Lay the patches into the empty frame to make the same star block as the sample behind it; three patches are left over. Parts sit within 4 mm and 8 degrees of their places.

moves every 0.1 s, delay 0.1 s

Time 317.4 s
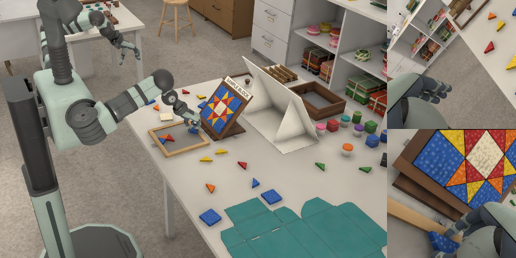C535 R503765620501600499600499505011t513522604i513556604m506537556r492535550e473676569 L425720704500600500422500438080t513510603i518411604m503411605r489410602e342676686

Rt500497500i500504501
Rt500494500i500507501m500500502r500499502
Ri500509500m500500504r500499504
Ri500509500m500500504r500499504
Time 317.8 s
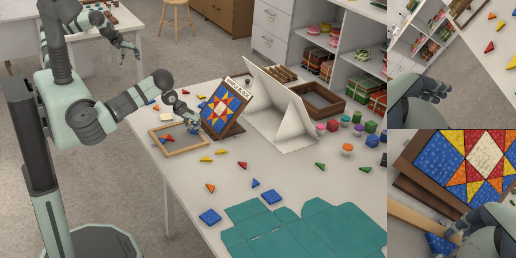C535 R503764620501600499600499505018t513518604i513561605m506537558r492534552e473676569 L425720704500600500422500438080t513510603i518411604m503411605r489410602e342676686

R500499499i499507500m500500503r500500503
R500489499i499505500m500500502r500500502
R502478496500501501500i499502500
R510476484500503500500i500497500
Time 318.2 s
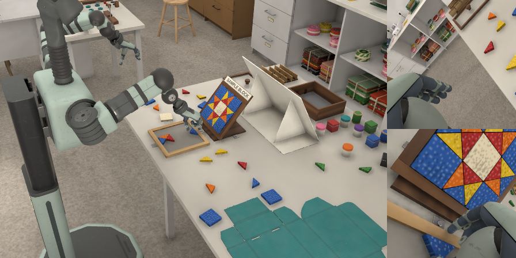C535 R503762620500600499600500505023t513516604i512568605m506537561r492534555e473675569 L425720704500600500422500438080t513510603i518411604m503411605r489410602e342676686

R519480471500505500500i500498500
R526488461500507500500t500505500i501495500m500500499r500500499
R530495457500508500500t500499500i500498500m500500501r500500501
R531499456500509500500r500500501e516501468
